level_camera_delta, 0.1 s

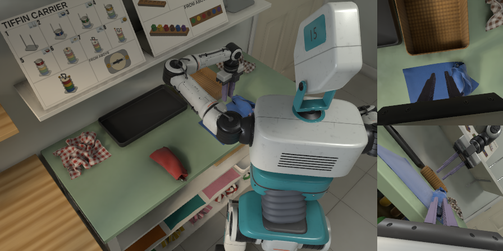R 318 1133 1117, -65 0 76, 56 -68 48, 15. L 190 1072 1166, 0 100 0, 76 0 65, 30. Base. Camera 1942, 0 74 67, 100 0 0

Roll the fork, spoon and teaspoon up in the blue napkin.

R499500499512500487495 L500500500 B500500500
